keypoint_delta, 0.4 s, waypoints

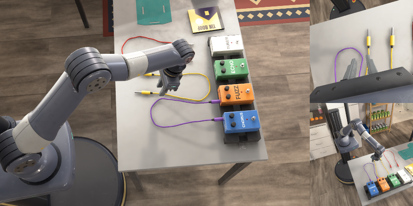R 1 1081 505, -29 95 -14, -20 8 98, 28. Base. Camera 1162, -2 92 38, 100 2 0

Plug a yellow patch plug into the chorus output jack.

R504532498418473546446465548 B500500500
